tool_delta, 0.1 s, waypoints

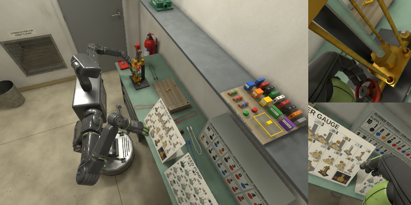R -66 908 455, 0 100 -1, 98 1 19, 96, tips 15 -12 123, 21 106 124, 4 106 125, -13 107 122, -28 104 102. L -164 1200 1318, -1 100 0, -100 -1 10, 26, tips 16 -25 124, 24 -66 125, 6 -66 125, -10 -41 61, -22 -39 55. Base. Camera 2114, 3 80 60, 100 -4 0

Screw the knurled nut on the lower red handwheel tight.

R500499500499501501500t500500500 L499501500499500458498t499498500i499500500m500500500r500501505l501500504 B500501500
